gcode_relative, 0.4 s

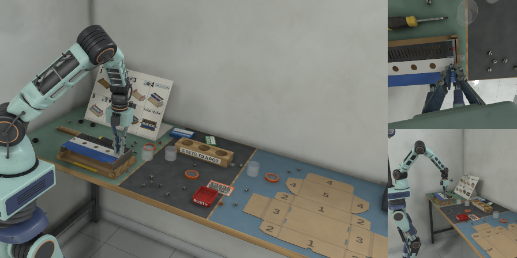R 461 -113 102, 0 0 -100, 16 -99 0, 9. Base. Camera -780 -921 962, 83 33 -45, 41 -91 9

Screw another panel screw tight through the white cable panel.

G91 G1 X5.7 Y3.3 Z-3.2 A0.0 B0.0 C0.0 S0.2
